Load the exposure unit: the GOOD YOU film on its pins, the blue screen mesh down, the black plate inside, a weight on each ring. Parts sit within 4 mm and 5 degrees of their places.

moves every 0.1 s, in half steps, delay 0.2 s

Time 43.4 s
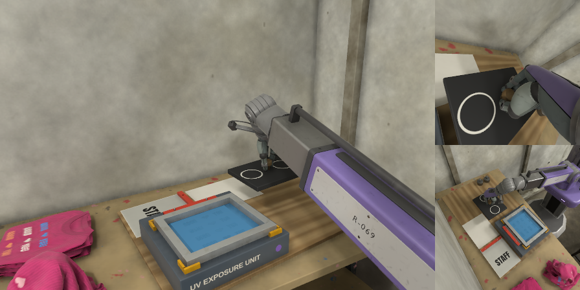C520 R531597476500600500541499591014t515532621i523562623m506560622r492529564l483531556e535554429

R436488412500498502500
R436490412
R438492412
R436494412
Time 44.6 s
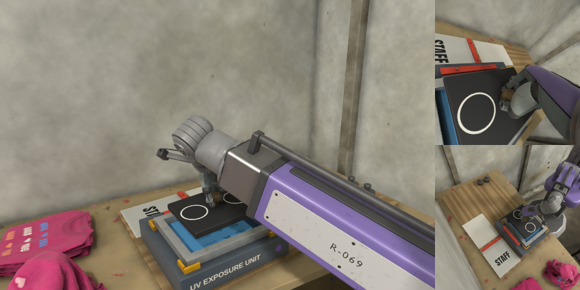C520 R493597425500600501540499592014t515532621i523562623m506560622r492529564l483531556e505555383

hold
hold
hold
hold
hold
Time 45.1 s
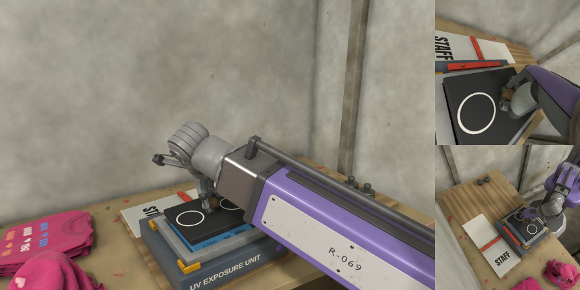C520 R491599423500600500540500592014t515532621i523562623m506560622r492529564l483531556e503557382

R506496501
hold
Rt502519493i498488497
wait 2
R500508500
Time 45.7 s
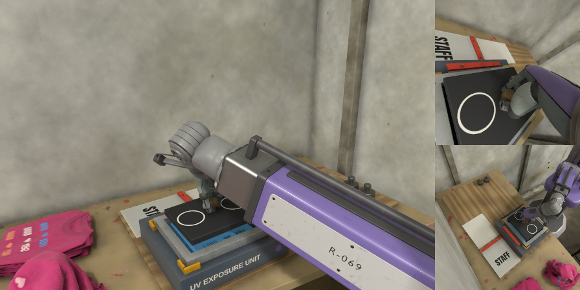C520 R492599423500600500540500592014t515532621i523562623m506560622r492529564l483531556e503556382

R500520498502502502500
R500524498
R502522498
R502520498
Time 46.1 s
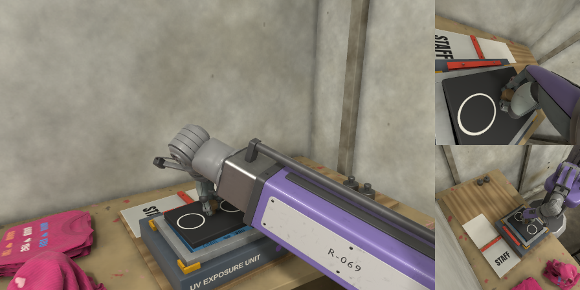C520 R491602423499600500540500592014t514532621i523561623m506560622r492529564l483531556e503559381

R502518500
R502510500
hold
hold
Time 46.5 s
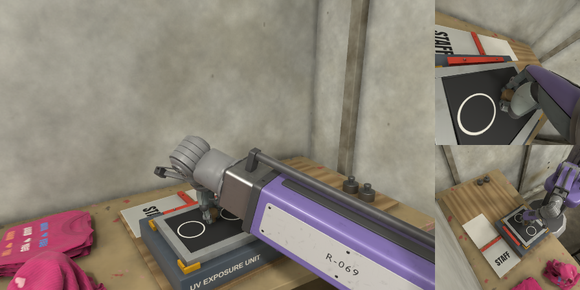C520 R491607423499600501540500591014t514531622i523561623m506559622r492529564l483531556e504563381

R502500500500500500500t502516495i499492498m500494498r500500499
Rt501505498i500497499m500498499
Rt500499500i500501500m500501500r499500500
Rr499500500
R502498500t500499500i499501500m500501500r500500499
R502496500t500499500m500501500r500500499
R502494500t500497500i500503500m500503500
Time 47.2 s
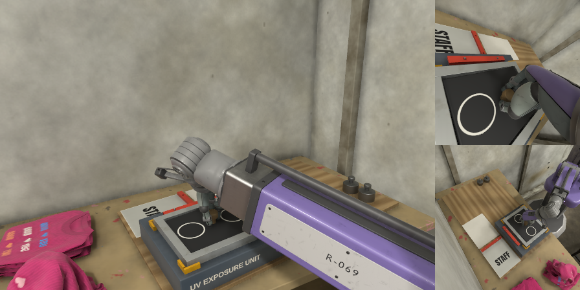C520 R491607423499600500540501591017t514530622i524563623m506561622r491529565l483531557e504563381

R502488498t500493500i500512500m500509500r500500503l500500504
R504468501t501489500i500513500m500514500r500501507l500500505
R509448505t501488500i500511499m500516499r500501505l500501510
R537442524t501490500i500508500m500512500l500500505
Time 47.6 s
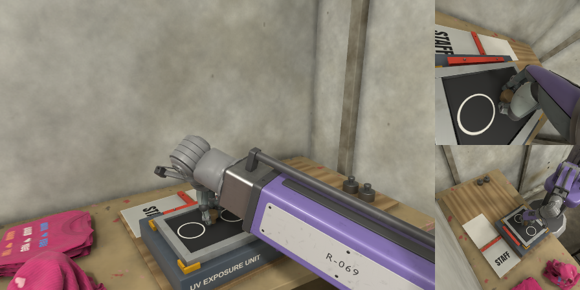C520 R491606423499600500540500591029t514525622i523570623m506567623r492529567l483531558e504562381

R567450540t500491500i501509500m500509500r500501503
R587466553t500492500i500509500m500507501r500501503l500500505
R594480558t500495500i500506500
R596492559r499501503
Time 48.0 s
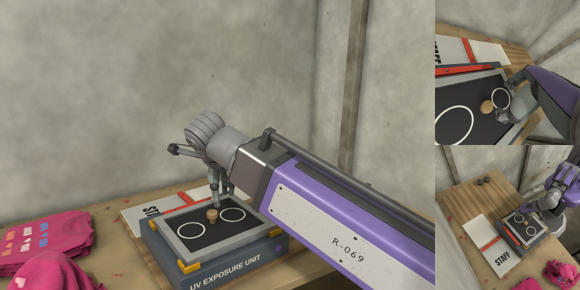C520 R498596427499600500540501591053t515513622i523581623m506582622r492530572l482531564e509554385

R596498559r499501503l500501502
R596502559l500501502
R596506561
R594508560500502498500r500500501l501501502
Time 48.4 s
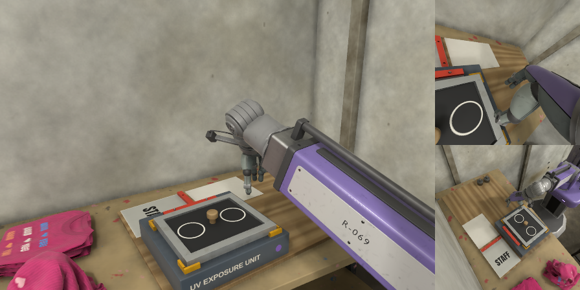C520 R521593441498600500540501592063t515509622i523587623m506586623r491531577l482531569e526552394

R594508558
R596510559
R596512559502500498500
R594512558
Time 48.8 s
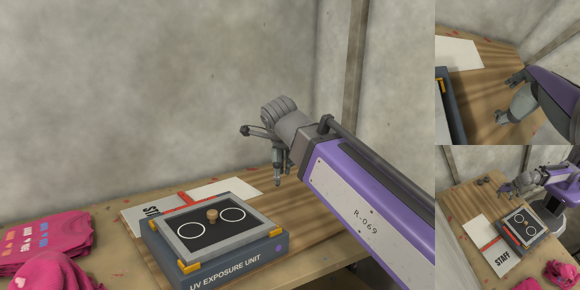C520 R542595454499600499541501591063t515509622i523587623m506586623r491532579l482532571e542553405

R594514560
R594514560
R596514561
R594516558
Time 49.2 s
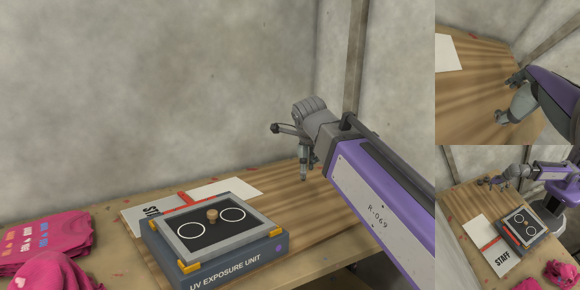C520 R562598466499600499541501591063t515509622i523587623m506586623r491532579l482532571e559555415

R592518558500502498500
R592518558
R592522560
R590526558
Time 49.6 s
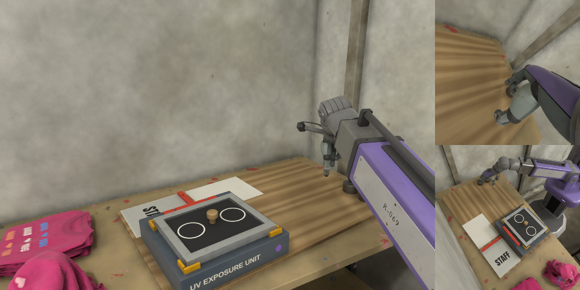C520 R583601479499600499541501591063t515509622i523587623m506586623r491532579l482532571e575557427

R587530555
R569534543
R546534529
R522522515
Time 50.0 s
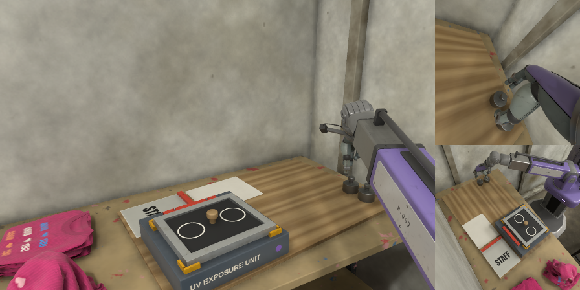C520 R602607491499600499541501591063t515509622i523587623m506586623r491532579l482532571e591561438

hold
hold
R500500498
hold
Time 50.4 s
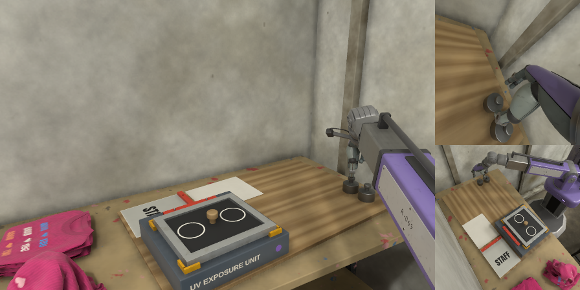C520 R606611493500600500541501591063t515509622i523587623m506586623r491532579l482532571e596565442

hold
R498498498
hold
R498500498
hold
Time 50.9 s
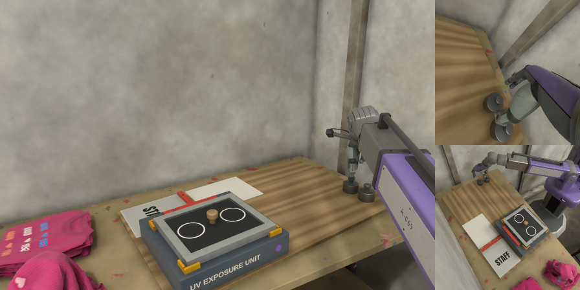C520 R606611493500600500541500591063t515509622i523587623m506586623r491532579l482532571e596566442

hold
hold
R500516498
R500534498
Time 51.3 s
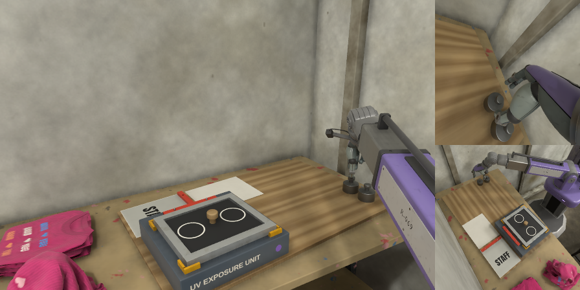C520 R606611493500600500541500591063t515509622i523587623m506586623r491532579l482532571e596566442

R500546498
R500548498
R500542498
R500528500
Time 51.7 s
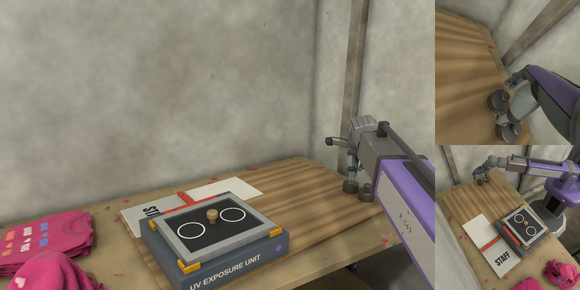C520 R606619493500600499541501591063t515509622i523587623m506586623r491532579l482532571e596571442

R500512500
hold
hold
Rt500501500m500498500
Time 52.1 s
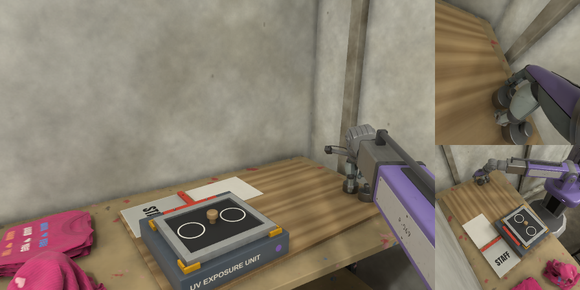C520 R606624493500600500541500591063t515509622i523587623m506586623r491532579l482532571e596577442

Rt500504500i500497500m500495500
hold
Rt500504500i500497500m500495500
Ri500497500m500495500
Rt500502500i500497500m501494500
Rt500502500m501494500
